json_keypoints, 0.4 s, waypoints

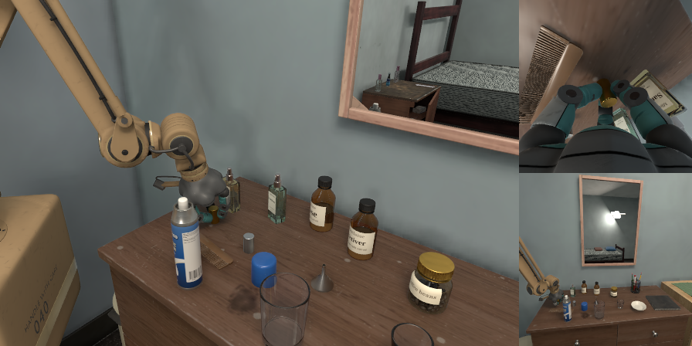R 513 101 37, 26 22 -94, 72 60 34, 16, tips 0 -17 118, 17 10 122, -16 9 122. Camera 497 -667 501, 15 89 -43, 99 -16 1
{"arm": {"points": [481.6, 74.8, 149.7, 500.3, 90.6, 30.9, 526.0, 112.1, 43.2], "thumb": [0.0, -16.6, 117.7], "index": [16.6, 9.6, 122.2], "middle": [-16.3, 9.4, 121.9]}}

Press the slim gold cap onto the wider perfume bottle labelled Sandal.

{"arm": {"points": [490.9, 89.9, 224.3, 515.0, 110.2, 108.0, 530.0, 122.8, 115.2], "thumb": [0.0, 2.3, 101.8], "index": [-13.4, -7.4, 87.2], "middle": [13.7, -7.8, 86.6]}}
